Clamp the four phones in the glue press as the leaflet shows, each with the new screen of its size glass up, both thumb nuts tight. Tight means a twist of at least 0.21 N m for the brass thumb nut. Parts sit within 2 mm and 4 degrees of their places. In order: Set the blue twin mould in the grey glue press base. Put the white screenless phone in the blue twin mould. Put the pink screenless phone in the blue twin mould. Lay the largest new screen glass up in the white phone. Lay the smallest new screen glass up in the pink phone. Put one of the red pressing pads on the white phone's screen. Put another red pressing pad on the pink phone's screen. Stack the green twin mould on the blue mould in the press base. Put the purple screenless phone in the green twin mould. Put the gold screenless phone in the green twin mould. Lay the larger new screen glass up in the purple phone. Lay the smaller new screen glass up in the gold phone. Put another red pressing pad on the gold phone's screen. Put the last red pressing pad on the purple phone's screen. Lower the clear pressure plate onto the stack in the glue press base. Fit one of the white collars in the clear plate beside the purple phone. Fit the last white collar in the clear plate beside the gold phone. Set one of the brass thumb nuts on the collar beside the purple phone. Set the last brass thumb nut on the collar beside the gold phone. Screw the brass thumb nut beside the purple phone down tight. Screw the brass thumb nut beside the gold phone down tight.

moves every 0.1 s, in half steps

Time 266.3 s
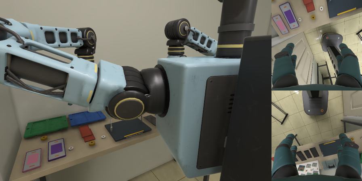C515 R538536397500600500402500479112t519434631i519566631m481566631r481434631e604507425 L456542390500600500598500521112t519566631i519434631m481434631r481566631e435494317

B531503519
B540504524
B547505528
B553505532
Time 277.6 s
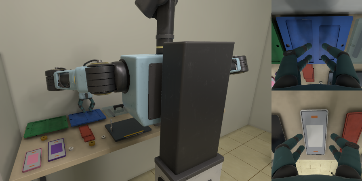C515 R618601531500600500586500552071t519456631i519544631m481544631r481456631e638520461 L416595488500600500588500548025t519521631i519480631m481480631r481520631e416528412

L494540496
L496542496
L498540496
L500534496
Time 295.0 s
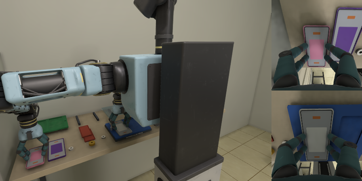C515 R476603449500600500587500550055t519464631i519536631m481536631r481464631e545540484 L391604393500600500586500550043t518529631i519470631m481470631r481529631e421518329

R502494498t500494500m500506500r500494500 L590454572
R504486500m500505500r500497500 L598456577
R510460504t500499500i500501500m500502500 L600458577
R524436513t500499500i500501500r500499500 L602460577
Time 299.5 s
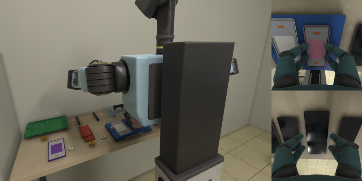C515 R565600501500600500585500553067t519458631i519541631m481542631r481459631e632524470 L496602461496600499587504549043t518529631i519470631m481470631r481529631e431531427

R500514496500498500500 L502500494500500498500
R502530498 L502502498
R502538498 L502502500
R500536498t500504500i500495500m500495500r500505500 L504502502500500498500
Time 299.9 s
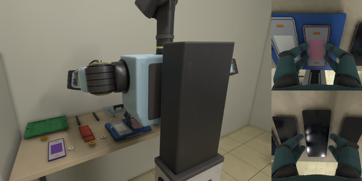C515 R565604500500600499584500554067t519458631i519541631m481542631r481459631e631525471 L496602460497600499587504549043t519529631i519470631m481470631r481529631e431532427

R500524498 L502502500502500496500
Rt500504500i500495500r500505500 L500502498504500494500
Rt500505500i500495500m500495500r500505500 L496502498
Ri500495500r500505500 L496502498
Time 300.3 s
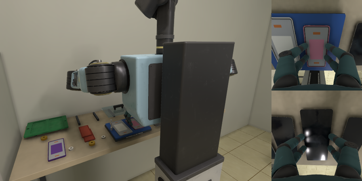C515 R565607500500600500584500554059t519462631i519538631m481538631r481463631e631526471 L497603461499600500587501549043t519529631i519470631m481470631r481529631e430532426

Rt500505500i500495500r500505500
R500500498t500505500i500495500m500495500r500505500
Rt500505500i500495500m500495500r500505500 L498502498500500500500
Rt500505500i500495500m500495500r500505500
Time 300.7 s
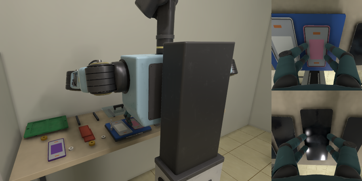C515 R565607500500600500584500554051t519467631i519534631m481534631r481467631e631526471 L496603461500600500587500549043t519529631i519470631m481470631r481529631e430532426

Rt500501500i500499500m500495500r500501500
Rt500502500i500497500m500497500r500503500
Rt500506499i500492499m500492499r500508499
Rt500509498i500486498m500486498r500514498
Rt500510498i500485497m500485497r500515497
hold
hold
L500498498
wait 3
R486484488 L498500498t500491498i500515497m500515497r500486497
R469466477 Lt500495499i500509498m500509498r500492498
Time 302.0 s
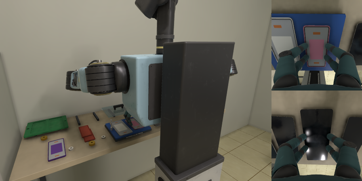C515 R564606500500600500584500554051t519467631i519534631m481534631r481467631e631526471 L497603461500600500587500549043t519529631i519470631m481470631r481529631e430532426

R439450460 Lt500502499i500500499m500500499r500501499
R417444446500502500500 Lt500505500i500496500m500496500r500505500
R400446435 L498494498t500505500m500495500r500505500
R394448431500502500500 L498486498r500506500
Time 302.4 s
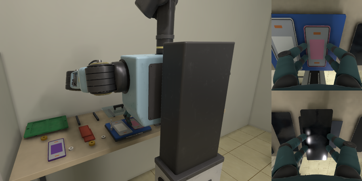C515 R550597491500600500585500553051t519467631i519534631m481534631r481467631e625527477 L496602461500600500587500549050t519533631i519467631m481467631r481533631e430532426

R392450429500502500500 L492462496m500498500r500503500
R392450429e396512565 L480438493t500499500i500500499m500501500r500499500
R392450427500502500500 L450424487t500499500i500501500m500501500r500499500
R390450427 L420424480
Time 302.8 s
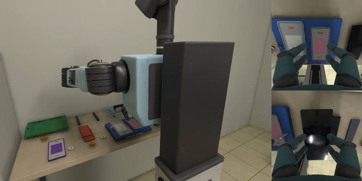C515 R531588479500600500585499552051t519467631i519534631m481534631r481467631e609530488 L491592460500600500587500549050t519533631i519467631m481467631r481534631e426528424

R390452427 L393440473r500499500
R388454427498502502500 L379458471498498500500
R388462427 L371478471
R388474425 L369494469
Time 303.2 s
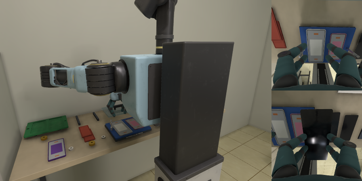C515 R511581467500600500586500551051t519467631i519534631m481534631r481467631e585531495 L471585455501600500587499550050t519533631i519467631m481467631r481533631e414523408

R388490425500502502500 L369510469
R388506425 L371522469500498502500
R390522427500502502500 L373534469
R396534431500502502500 L377544471500498502500
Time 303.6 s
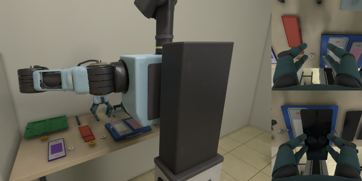C515 R491582454501600500586499550051t519467631i519534631m481534631r481467631e560532493 L448589450501600500586499550050t519533631i519467631m481467631r481533631e406523389

R413538442 L381550473
R435536456 L389552475
R463524475 L407546478
L428536482500498502500e499498470
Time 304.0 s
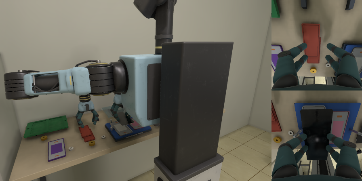C515 R480588447501600500587499550051t519467631i519534631m481534631r481467631e545535486 L429598446501600500586499551050t519533631i519467631m481467631r481533631e404525377

L456520489e499494480
Le500496496
hold
hold
hold
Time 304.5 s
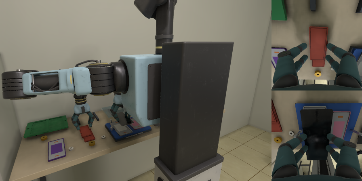C515 R480588447500600500587500550051t519467631i519534631m481534631r481467631e545535486 L425600445500600500586500551050t519533631i519467631m481467631r481533631e404524374

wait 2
R504500500 L504498500
R506500502 L508498500
hold
L506498500
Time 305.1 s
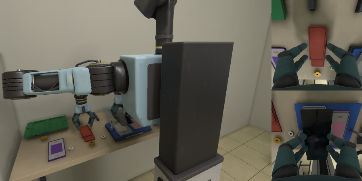C515 R480588447500600500587500550051t519467631i519534631m481534631r481467631e546535486 L425600446500600500586500551050t519533631i519467631m481467631r481533631e404525375

hold
hold
R502502500
R496516502500500498500
R490532506
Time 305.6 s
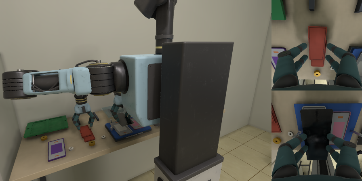C515 R480590448501600500587499550051t519467631i519534631m481534631r481467631e546536486 L425600446500600500586500551050t519533631i519467631m481467631r481533631e404525375

R486548508500500496500
R486556506500500496500
R492554504
R498546502502500498500
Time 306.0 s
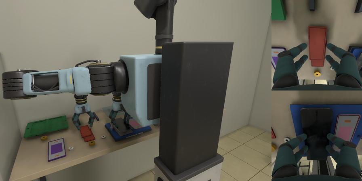C515 R477599449503600500587497550051t519467631i519534631m481534631r481467631e543539484 L425600446500600500586500551050t519533631i519467631m481467631r481533631e404525375

R502530500
R502516500
R500504502
R500500504
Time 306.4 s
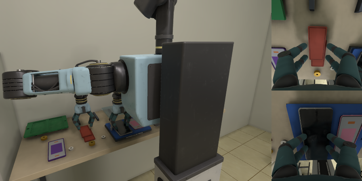C515 R477602449504600501587496550051t519467631i519534631m481534631r481467631e543540483 L425600446500600500586500551050t519533631i519467631m481467631r481533631e404525375

R500500502
R500502500502500502500
R498502496
hold
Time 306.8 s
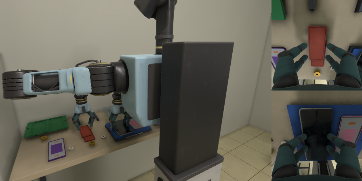C515 R476603449503600501587497550051t519467631i519534631m481534631r481467631e543540483 L425600446500600500586500551050t519533631i519467631m481467631r481533631e404525375

R500500496498500504500 L502498500
R502502498496500506500
R506502500
hold
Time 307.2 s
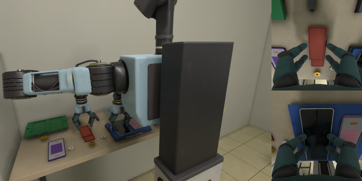C515 R476603449500600500587500550051t519467631i519534631m481534631r481467631e544541484 L425600446500600500586500551050t519533631i519467631m481467631r481533631e404525375

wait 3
Rt500506499i500489498m500489498r500510498
Rt500499500i500498500m500498500r500501500
Rt500495500i500504500m500504500r500495500
Rt500494500i500505500m500505500r500494500
Rt500494500i500506500m500506500r500494500
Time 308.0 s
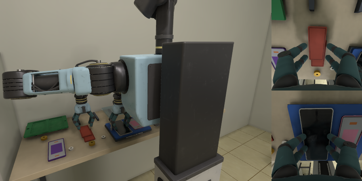C515 R477603449500600500587500550055t519464631i519535631m481536631r481465631e544541484 L425600446500600500586500551050t519533631i519467631m481467631r481533631e404525375

Rt500496500i500505500m500505500r500495500
Ri500504500m500504500r500496500
Rt500501500i500501500m500501500r500498500
R504498498t500501500i500499500m500499500r500501500
R504496498t500503500i500495500m500495500r500505500
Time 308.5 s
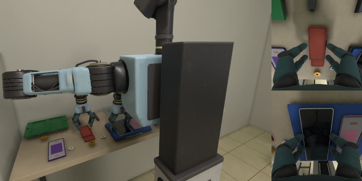C515 R477603449500600500587500550063t519461631i519540631m481540631r481460631e544541484 L425600446500600500586500551050t519533631i519467631m481467631r481533631e404525375

R502492500t500506499i500490499m500490499r500510499
R504484500t500509499i500486499m500487499r500514499
R510464504t500498500i500503500m500502500r500498500
R522442511t500499500i500503500m500503500r500497500
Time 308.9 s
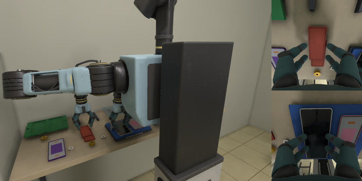C515 R477600449500600499587500550047t519467630i519530631m481530631r481470631e545540485 L425600446500600500586500551050t519533631i519467631m481467631r481533631e404525375

R547430527t500498501
R573432542i500501500
R595446554
R606460561
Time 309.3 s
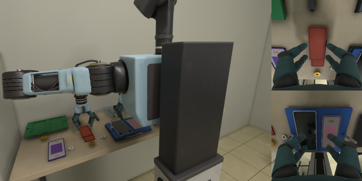C515 R487589455499600500587501550054t519465631i519535631m481535631r481465631e556535491 L425600446500600500586500551050t519533631i519467631m481467631r481533631e404525375

R612472563
R614482565
R614490565
R614498567
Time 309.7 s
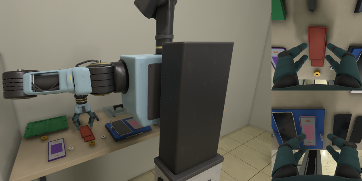C515 R506585467499600500587501550054t519465631i519535631m481535631r481465631e578532495 L425600446500600500586500551050t519533631i519467631m481467631r481533631e404525375

R614508565
R614518565
R612526565
R610534563
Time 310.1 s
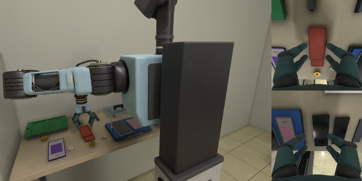C515 R526587478499600499587501550054t519465631i519535631m481535631r481465631e602530491 L426600446500600500586500551050t519533631i519467631m481467631r481533631e404525375

R604542561502502498500
R597548555
R575552542
R551550527
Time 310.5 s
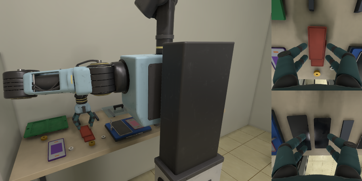C515 R542595488500600500587501549054t519465631i519535631m481535631r481465631e618529483 L426600446500600500586500551050t519533631i519467631m481467631r481533631e404525375

R526536513
hold
hold
hold
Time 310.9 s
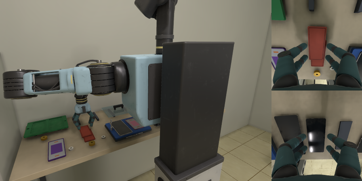C515 R546600490500600500587500549054t519465631i519535631m481535631r481465631e620530481 L426600446500600500586500551050t519533631i519467631m481467631r481533631e404525375

hold
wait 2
R498498498
hold
hold
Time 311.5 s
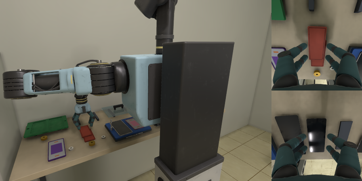C515 R545600490500600500587500549054t519465631i519535631m481535631r481465631e620530481 L426600446500600500586500551050t519533631i519467631m481467631r481533631e404525375

hold
R504510494
R506520490
R506528490
R504528494
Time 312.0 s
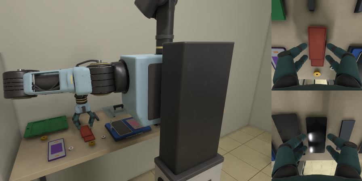C515 R546603489500600500587500549054t519465631i519535631m481535631r481465631e620531481 L426600446500600500586500551050t519533631i519467631m481467631r481533631e404525375

R502528496
R500524498
R500516498
hold
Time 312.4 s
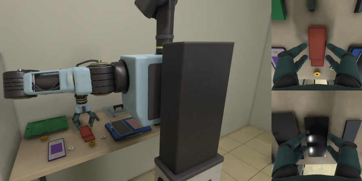C515 R546607488500600500587500549054t519465631i519535631m481535631r481465631e619532481 L426600446500600500586500551050t519533631i519467631m481467631r481533631e404525375

hold
Rt500505499i500495500m500495500r500505500
hold
Rt500500499i500495500
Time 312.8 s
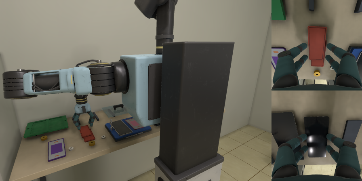C515 R546607488500600500587500549049t519468631i519533631m481533631r481467631e619532481 L426600446500600500586500551050t519533631i519467631m481467631r481533631e404525375

Rt500502500i500497500
Rt500505500i500492499m500492499r500508499
Rt500509499i500488498m500488498r500512498
Rt500509499i500487498m500487498r500513498
Rt500508499i500488498m500488498r500512498
hold
Ri500488497
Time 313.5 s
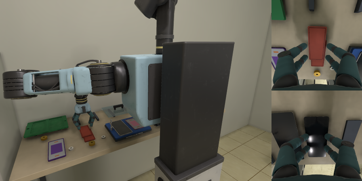C515 R546607488500600500587500549039t519472631i519528631m481528631r481472631e619532481 L426600446500600500586500551050t519533631i519467631m481467631r481533631e404525375

R502500498t500508498
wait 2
R492484494
R478464485
R457444473e467490525
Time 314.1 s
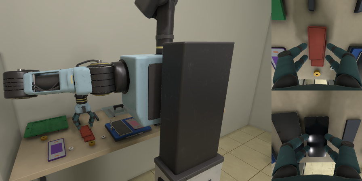C515 R545605488500600500587500549039t519472631i519528631m481528631r481473631e619532482 L426600446500600500586500551050t519533631i519467631m481467631r481533631e404525375

R437434460
R423430452
R415430448
R413430446
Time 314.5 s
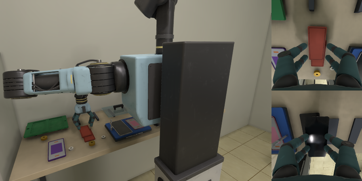C515 R530592479500600501587499549039t519472631i519528631m481528631r481473631e608531488 L426600446500600500586500551050t519533631i519467631m481467631r481533631e404524375

R411432444
R411434442
R409438442
R406448440e376484517
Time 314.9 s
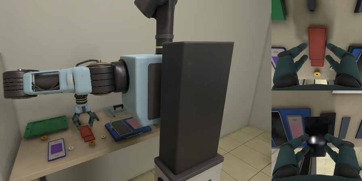C515 R514580470501600500587499549039t519472631i519528631m481528631r481473631e589530495 L425600446500600500586500551050t519533631i519467631m481467631r481533631e404524375

R404464439
R411500444
R425536452
R453560467
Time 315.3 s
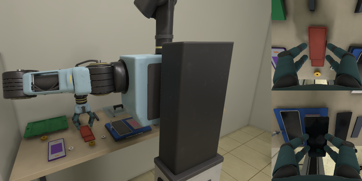C515 R499581460501600500587499549039t519472631i519528631m481528631r481473631e568530495 L425600446500600500586500551050t519533631i519467631m481467631r481533631e404524375

R476562481
R494542494
hold
hold
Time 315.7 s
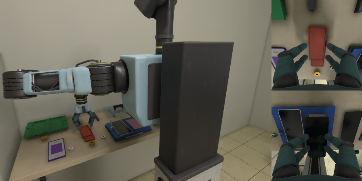C515 R497588459501600500587499549039t519472631i519528631m481528631r481473631e565533494 L425600446500600500586500551050t519533631i519467631m481467631r481533631e404524375

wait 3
R504500500
hold
R504500500
hold
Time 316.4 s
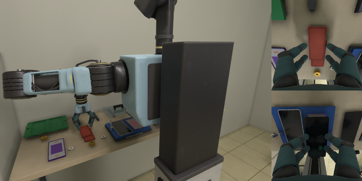C515 R497588459500600500587500549039t519472631i519528631m481528631r481473631e565534494 L425600446500600500586500551050t519533631i519467631m481467631r481533631e404524375

hold
R500516502500500502500
R498536506
R498552506500500504500
R500558504500500506500
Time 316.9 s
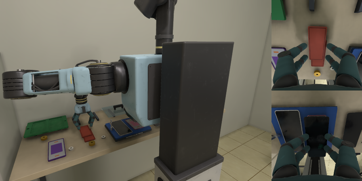C515 R496593460499600500587500549039t519472631i519528631m481528631r481473631e566536493 L425600446500600500586500551050t519533631i519467631m481467631r481533631e404524375

R500556502
R502546500500500506500
R502530498
R504516498
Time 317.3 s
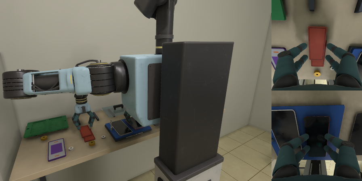C515 R496602460497600500587503549039t519472631i519528631m481528631r481473631e567540493 L425600446500600500586500551050t519533631i519467631m481467631r481533631e404524375

R504506496
R506502494500500500500 L502502498
R506502496498500500500 L502514500500504500500
L502528502500506500500
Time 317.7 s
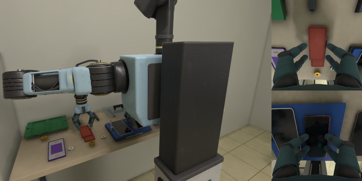C515 R497603460497600499587503549039t519472631i519528631m481528631r481473631e567540492 L425601446500600500586500551050t519533631i519467631m481467631r481533631e404525375

R506502502498500500500 L502536504
R508502502500500498500 L504536502t500495500i500505500m500505500r500495500
R506502502502500496500 L504524500
R502502500504500494500 Lt500495500i500505500m500505500r500495500
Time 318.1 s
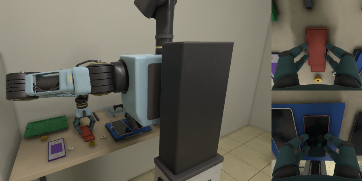C515 R497603460498600499587502549039t519472631i519527631m481527631r481472631e568540492 L425607446500600500587500549044t519530631i519470631m481469631r481530631e405527377

R500502500 Lt500495500i500505500m500505500r500495500
R498502500 Lt500495500i500505500m500505500r500495500
Lt500495500i500505500m500505500r500495500
Lt500495500i500505500m500505500r500495500
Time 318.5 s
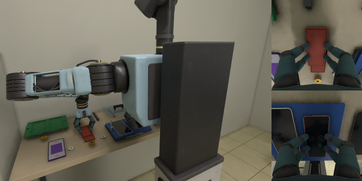C515 R497603460500600500587500549039t519472631i519528631m481528631r481472631e566540492 L426607446500600500587500549036t519525631i519473631m481473631r481526631e405527377

L500502498t500499500i500501500m500505500r500495500
Lm500501500r500494500
Lt500498499i500504499m500504499r500497499
Lt500494499i500509498m500509498r500492498
Lt500491498i500514496m500514496r500487496
L504498500t500490498i500516496m500515496r500485496
Rt500507499i500489498m500489498r500511498 L514482500t500490497
